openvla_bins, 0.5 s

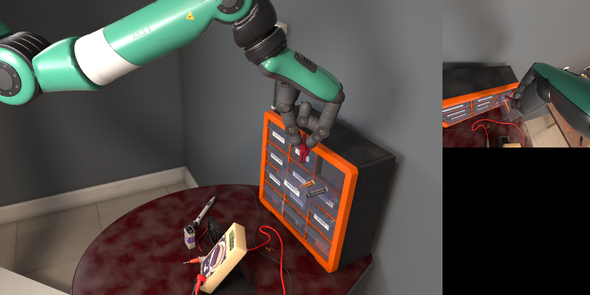R 143 -17 654, 1 81 59, 95 17 -25, 0, tips 21 45 153, 24 71 155, 9 55 79. Camera 610, 0 -86 -50

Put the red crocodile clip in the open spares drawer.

137 137 127 127 130 128 1 128 128 128 128 128 128 128 128 128
